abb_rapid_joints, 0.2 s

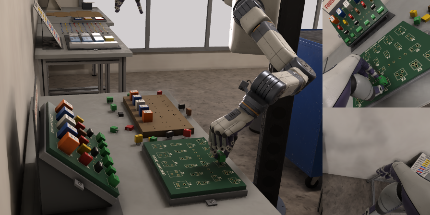R joints 114 27 -97 92 -102 78 -112, 614 -64 327, 0 0 -100, 100 0 0, 96, tips 15 -12 123, 21 106 124, 4 106 125, -13 107 122, -28 104 102. L joints -46 45 79 70 80 -70 -43, 134 804 59, 2 0 -100, -91 -41 -2, 4, tips 16 -34 125, 15 -61 125, 6 -45 63, -10 -43 56, -22 -41 51. Torso joints 727. Base. Camera 149 1815 554, 14 -93 -35, -99 -17 4
T_ROB_R: MoveAbsJ [113.9,26.7,-97.1,92.3,-102.5,77.8,-112.3], vmax, fine, tool0;
T_ROB_R: g_MoveTo 96.0;
T_ROB_R: Set_thumb [14.9,-12.0,123.1];
T_ROB_R: Set_index [21.1,105.6,124.2];
T_ROB_R: Set_middle [3.9,106.3,125.3];
T_ROB_R: Set_ring [-12.5,106.7,121.6];
T_ROB_R: Set_little [-28.1,104.4,102.2];
T_ROB_L: MoveAbsJ [-46.1,44.9,79.1,69.8,79.9,-70.2,-43.1], vmax, fine, tool0;
T_ROB_L: g_MoveTo 4.5;
T_ROB_L: Set_thumb [15.7,-33.6,124.6];
T_ROB_L: Set_index [15.4,-61.1,125.4];
T_ROB_L: Set_middle [6.5,-45.0,62.7];
T_ROB_L: Set_ring [-10.4,-43.2,55.6];
T_ROB_L: Set_little [-21.9,-41.4,50.9];
Set_torso [727.0];
Set_base [0.0,0.0,0.0];

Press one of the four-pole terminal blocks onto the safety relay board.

T_ROB_R: MoveAbsJ [113.9,26.7,-97.0,92.4,-102.5,77.8,-112.2], vmax, fine, tool0;
T_ROB_L: MoveAbsJ [-45.7,45.0,78.6,69.0,80.0,-70.2,-44.3], vmax, fine, tool0;
T_ROB_L: g_MoveTo 0.0;
T_ROB_L: Set_thumb [17.7,-48.6,120.2];
T_ROB_L: Set_index [17.9,-46.1,120.5];
T_ROB_L: Set_middle [6.4,-45.1,63.3];
T_ROB_L: Set_ring [-10.7,-43.5,55.4];
T_ROB_L: Set_little [-21.5,-41.3,50.9];
Set_base [0.1,-0.1,0.0];
